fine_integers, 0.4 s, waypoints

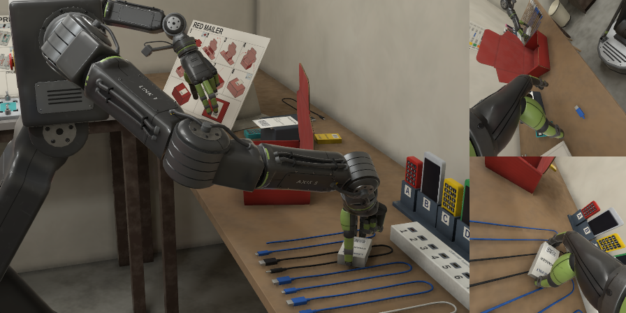R 526 -366 821, 0 1 -100, 59 80 0, 77, tips 15 2 125, 23 94 126, 6 94 126, -10 41 58, -22 40 53. L 412 347 928, 28 11 -95, -14 99 7, 96, tips 16 12 123, 24 -105 125, 6 -106 125, -10 -40 66, -21 -39 59. Base. Camera -49 -1480 1471, 27 90 -35, 96 -29 -1
52643,-36631,82076,-9806,-29812,-89,7720,1515,219,12527,2348,9434,12606,632,9444,12556,-993,4070,5770,-2163,4026,5264,41211,34668,92836,-1790,28454,1290,9600,1567,1244,12256,2367,-10480,12464,623,-10597,12514,-1014,-4045,6628,-2128,-3855,5933,0,0,0

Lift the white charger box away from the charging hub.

52625,-36622,86597,-9808,-29808,-87,6252,1787,4619,11945,2218,7147,12610,596,7152,12254,-1001,4100,5711,-2163,4126,5064,41226,34664,92836,-1792,28451,1284,9600,1558,1254,12252,2398,-10552,12418,630,-10619,12510,-1018,-4048,6620,-2088,-3853,5928,0,-4,-2
